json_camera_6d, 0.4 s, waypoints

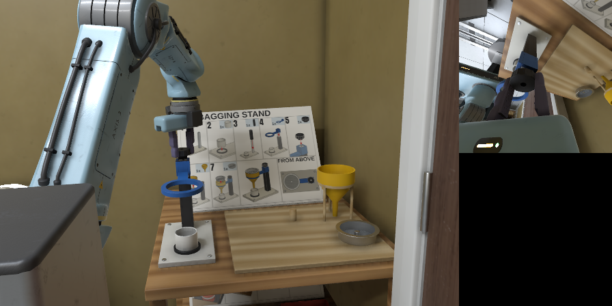R -99 -9 911, 5 97 22, 73 -19 66, 34. Base. Camera 1258, -5 -97 -23
{"arm": {"position": [-0.099, -0.009, 0.911], "rotation": [-0.686, -0.127, 0.716, 0.726, -0.186, 0.662], "gripper": 0.034}, "base": [0.000, 0.000, 0.000]}

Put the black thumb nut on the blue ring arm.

{"arm": {"position": [-0.096, -0.004, 0.897], "rotation": [0.107, -0.216, 0.970, 0.994, -0.013, -0.113], "gripper": 0.025}, "base": [0.000, 0.000, 0.000]}
